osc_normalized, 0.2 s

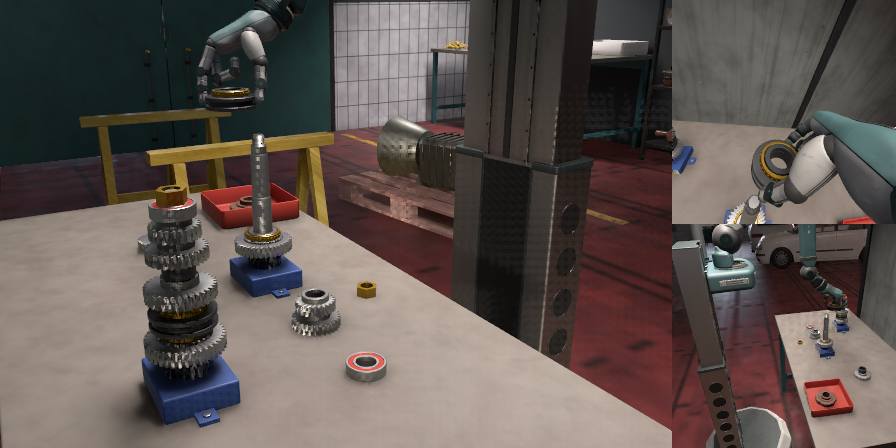R 541 -33 1081, 25 33 -91, 80 -60 0, 46, tips 14 6 125, 13 89 125, 6 45 63. Base. Camera 983 873 1201, -54 -78 -31, -82 58 -2

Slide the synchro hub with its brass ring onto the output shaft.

[-0.086, 0.100, -0.042, -0.002, 0.000, 0.048, 0.36, 0.000, 0.000, 0.000, 0.000, 0.000, 0.000, 0.000, 0.000, 0.000, 0.000, 0.000, 0.000]
